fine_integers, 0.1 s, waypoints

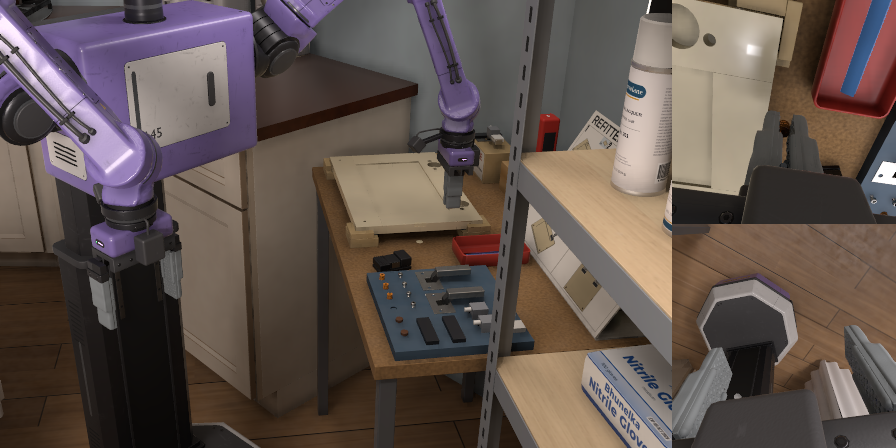R 340 -250 981, 0 0 -100, -1 -100 0, 94. L 332 505 877, 0 0 -100, 77 -64 0, 9. Base. Camera 1145 -757 1548, -60 67 -44, 74 67 1
34044,-25018,98062,-31391,105,44,9400,33164,50524,87672,28397,13354,28,894,0,0,0

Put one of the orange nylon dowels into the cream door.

33960,-25125,98079,-31394,-30,34,9400,30605,58496,86153,28453,13387,-12,614,-17,-1,-5
